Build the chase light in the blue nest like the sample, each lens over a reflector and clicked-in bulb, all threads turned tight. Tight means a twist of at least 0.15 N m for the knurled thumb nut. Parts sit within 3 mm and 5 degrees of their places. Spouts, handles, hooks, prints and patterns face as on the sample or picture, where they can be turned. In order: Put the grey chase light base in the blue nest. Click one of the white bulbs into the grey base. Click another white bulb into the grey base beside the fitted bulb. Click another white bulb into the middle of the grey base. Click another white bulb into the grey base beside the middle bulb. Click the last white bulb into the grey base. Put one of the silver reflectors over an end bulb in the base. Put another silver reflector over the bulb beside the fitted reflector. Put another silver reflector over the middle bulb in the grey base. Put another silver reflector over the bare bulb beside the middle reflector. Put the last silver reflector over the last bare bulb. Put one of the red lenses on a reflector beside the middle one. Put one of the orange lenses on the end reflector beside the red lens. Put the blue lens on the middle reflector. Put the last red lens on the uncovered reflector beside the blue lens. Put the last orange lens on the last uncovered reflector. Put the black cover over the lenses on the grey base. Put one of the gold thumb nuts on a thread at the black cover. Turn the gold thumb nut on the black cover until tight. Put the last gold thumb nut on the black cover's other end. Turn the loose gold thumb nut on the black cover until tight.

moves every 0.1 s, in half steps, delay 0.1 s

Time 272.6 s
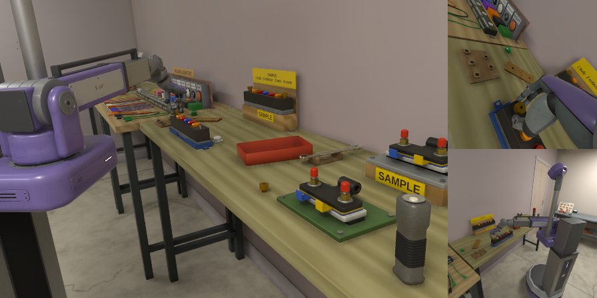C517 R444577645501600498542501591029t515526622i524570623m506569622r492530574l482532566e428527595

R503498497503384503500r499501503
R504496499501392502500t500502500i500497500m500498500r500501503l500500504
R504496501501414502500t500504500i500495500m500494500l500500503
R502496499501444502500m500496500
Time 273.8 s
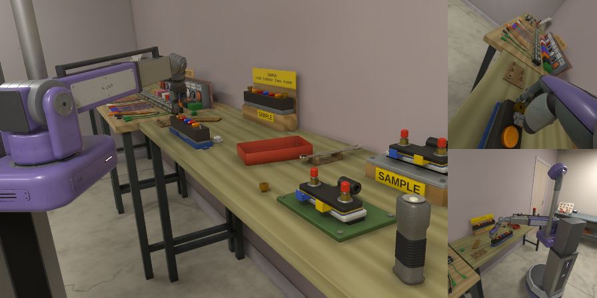C517 R444577645500600499500501600016t514533621i524564623m506563623r491531576l482532567e439527594

R499498498501614498500t504514495i498491498m500493497r500499496l502500496
R498498499501618498500t504516494i498490498m500492497r500499496l501499496
R500498500501618496500r500499496l501499496
R500498500501618496500r500499496l500499496
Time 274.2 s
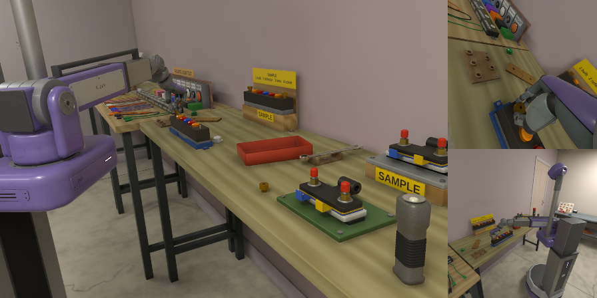C517 R444577645499600500574501568015t514532621i524563623m506562622r492529572l484530562e420527599

R500496500501616498500r500499496
R500496500501618498500t504516494r500499496l500500498
R502498501499616498500t502508497i499496499m500497498r500500499
R502498501498618499500t501500500i500501500m500500499r500501502l500500502
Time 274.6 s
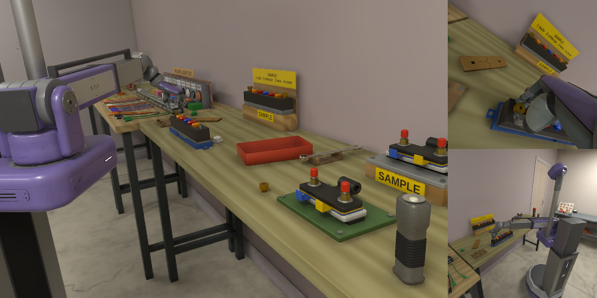C517 R444577645500600501600500492016t514532622i524563623m506562622r492528568l483530559e412527618

R500496500498606499500t501500500m500501500l500500502
R500496500498586499500t501500500i500501500m500501500
R500498500498532499500t501500500i500501500m500501500
R502498501498458501500t501499500i500501500m500501500
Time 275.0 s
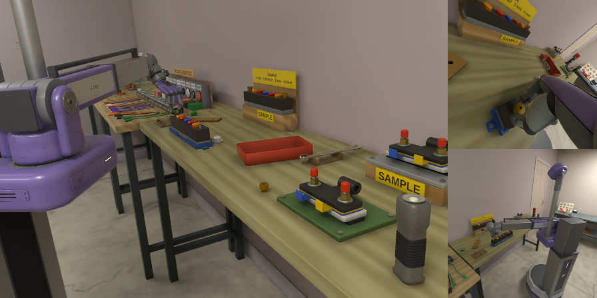C517 R444577646501600501581500441019t513530622i524564623m506564622r492529571l483530560e415527633

R501498496498406501500t501495500i500506500m500504500l500500501
R501498496500388500500m500506500r500501503l500500502
R499498498500386500500t501496500m500507500r500500504
R499498498502384501500i499501500m500503500r500500504l499502507
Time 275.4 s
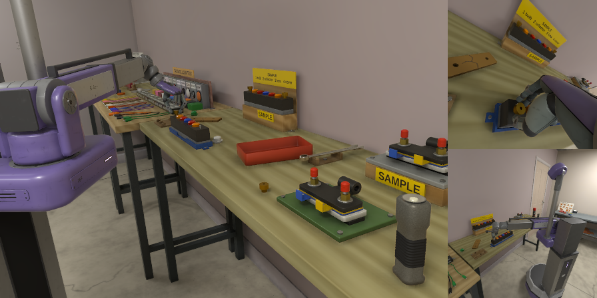C517 R444577646500600499600500509029t514526622i524570623m506570622r492530573l483530562e413527615

R501498496502382501500r499501504l499502507
R504496495502384501500m500499500r499502503l499502507
R503496497502386501500r500501502
R503498497504386501500r500501501
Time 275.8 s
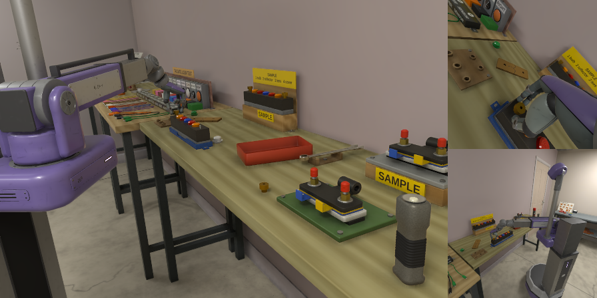C517 R444577645501600498559501580030t515525622i523570623m506570622r491531578l482532569e423527597

R502498499503384503500
R502496499501386502500l500500501
R504496499501394502500t500503501i500495500m500498501
R502496499501414502500t500505500i500493499m500494500
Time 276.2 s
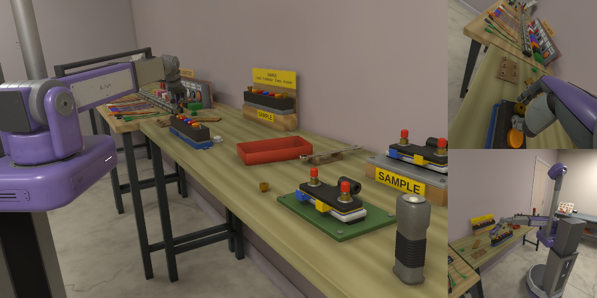C517 R444577645502600499484501599029t515526622i523569623m506570623r491532578l482532570e442527595

R501496498501444504500i500493499m500496500
R501496498501474504500t500505500m500495500
R501498498499492502500t500505500i501500500m500496500
Ri500501500m500496500
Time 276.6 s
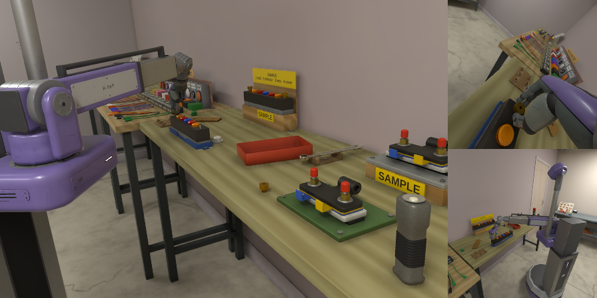C517 R444577645501600500459500591019t515531622i524565623m506564623r491532578l482532570e448527598

Rt500504498i499497499m500499499
R501498498499526502500t501508497i499495499m500497498r500499496l501500497
R501500498500570500500t501507497l502499496
R499498498500602500500t501508497m500496498r500499496
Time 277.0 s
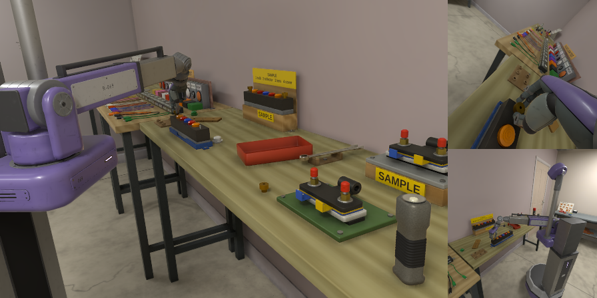C517 R444577645500600499480501598017t515532622i524565623m506563622r491531576l482532568e444527596

R499498498501614498500t502510497i499494499r500499496l502500496
R498498499501616498500t502511496m500494498r500499496l501500496
R498498499501616498500t503513496i499493499r500499496l501499496
R498498499501616498500t503514495i499492498m499493498r500499496l501499496
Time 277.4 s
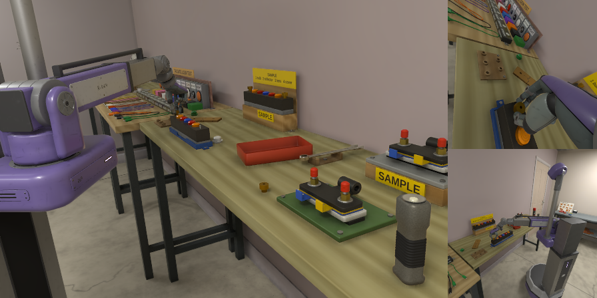C517 R444577645499600499558501582016t514533621i524565623m507563622r492530572l483531563e425527596

R500498500501616496500t503515494i499491498m499492497r500499496l501500496
R499498502501618496500t503516494i498490498m499491497r500499496
R500496500499618498500t503517494m500492497r500499496l500500498
R502496501498618499500t502509498i499495499m500496499r500500499l500499500
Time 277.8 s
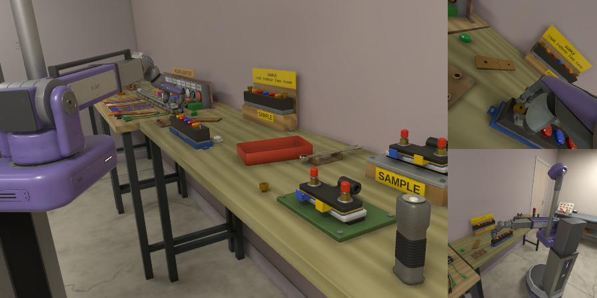C517 R444577645500600501599500513015t514533621i524564623m506562622r492529568l484531559e413527613

R502498501498616499500t501500500i501500500m500501500r500501502l500500502
R502498501498604499500t501500500i501501500r500501502l500500502
R500498500498584499500t501500500i500502500m500501500
R500498500498534499500t501500500m500501500
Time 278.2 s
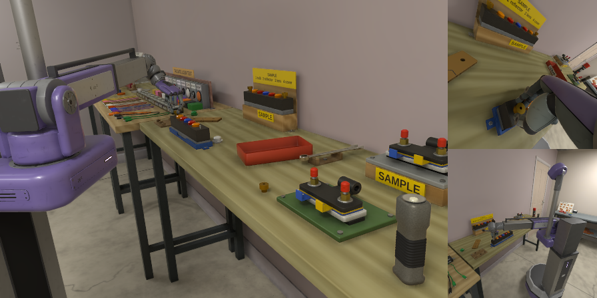C517 R444577646500600501582500443019t513531622i525565623m506564623r492530570l483530560e415527633

R501498498498458499500t501499500i500502500
R501498496498406501500t502496499i500504500m500504499
R501498496498386499500t501496499i500503500
R501498498500384500500t500498500m500505500
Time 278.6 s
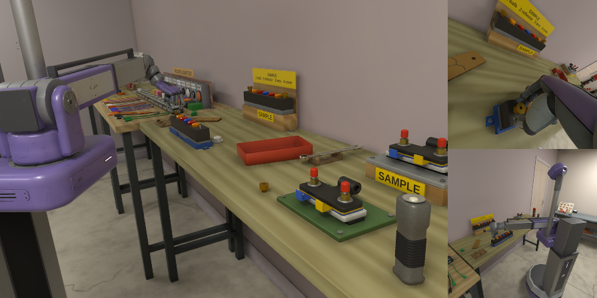C517 R444577646500600499599500489025t515528621i524568623m506567622r492530570l483530560e412527620

R499498496502384501500t500498500m500502500r500501503l500500502
R501498496502382501500i500501500m500501501r500500505
R501498496502384501500r499501506l499501508
R503498497502384501500r499501505
